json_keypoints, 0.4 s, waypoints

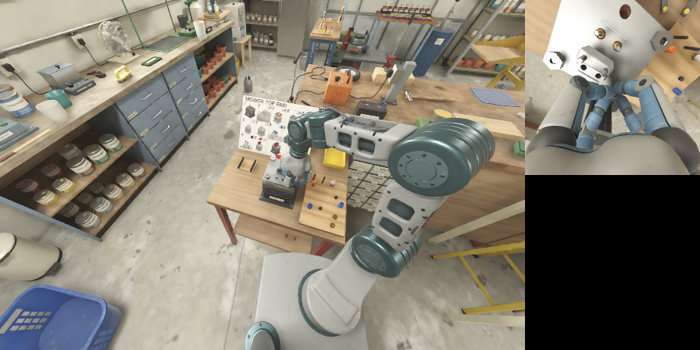R 433 127 175, 1 1 -100, -35 -94 -1, 11, tips 0 -8 150, 16 0 157, 0 22 158, -17 0 157. Base. Camera 14 176 748, 60 10 -80, 16 -99 0
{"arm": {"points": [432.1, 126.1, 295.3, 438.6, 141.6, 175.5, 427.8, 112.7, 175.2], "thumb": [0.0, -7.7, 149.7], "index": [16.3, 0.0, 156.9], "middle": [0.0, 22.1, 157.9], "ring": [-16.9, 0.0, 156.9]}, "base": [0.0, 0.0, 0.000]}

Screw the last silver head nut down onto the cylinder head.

{"arm": {"points": [431.5, 123.2, 295.1, 436.4, 131.4, 175.1, 426.3, 114.2, 175.2], "thumb": [0.0, 12.1, 134.6], "index": [-31.9, 0.0, 110.8], "middle": [0.0, -30.3, 111.3], "ring": [31.6, 0.0, 111.2]}}
